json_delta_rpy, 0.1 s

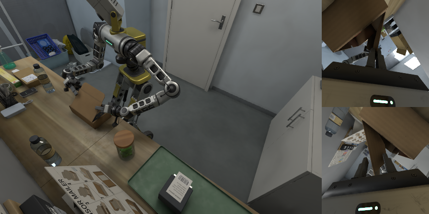R 393 18 873, 6 97 -22, -63 -14 -76, 43. L 356 208 877, 45 -86 -23, 63 13 76, 5. Base. Camera 548 931 1602, -50 -48 -72, -74 67 7

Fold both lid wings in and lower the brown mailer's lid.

{"right": {"position": {"x": 2.1, "y": -11.6, "z": 2.8}, "rotation": {"roll": 0.1, "pitch": -0.2, "yaw": 0.1}, "grip": 0.46}, "left": {"grip": 0.00}}
